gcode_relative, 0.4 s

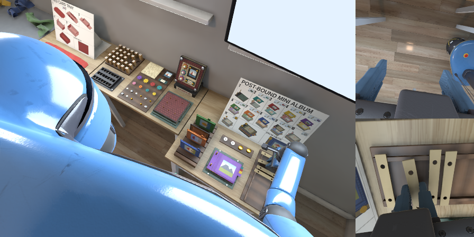R 520 -250 44, 0 1 -100, -99 -16 0, 17. L 258 698 200, 0 0 -100, 0 -100 0, 94. Base. Camera 85 35 938, 40 25 -88, 54 -84 0

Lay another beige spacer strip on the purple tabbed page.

T1 G91 G1 X-24.9 Y40.4 Z25.5 A-0.2 B-0.2 C15.1 S0.0
